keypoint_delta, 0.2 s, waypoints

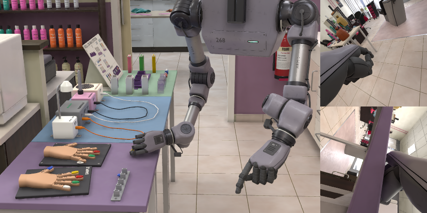R -130 729 1761, -90 28 32, -38 -16 -91, 10, tips 15 28 108, 22 62 110, 5 44 67, -12 41 60, -27 39 54. L 249 614 1199, -12 99 1, 76 9 65, 0, tips 27 -83 88, 26 -110 121, 5 -41 64, -11 -37 59, -27 -37 55. Base. Camera 739, -1 30 95, 100 2 0

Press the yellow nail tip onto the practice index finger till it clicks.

R503502500495498491503502510t501504499i500497499m500500500r500500500l500500500 L499500500t500500500i500499500m500501500r500501501l501501501 B500500500
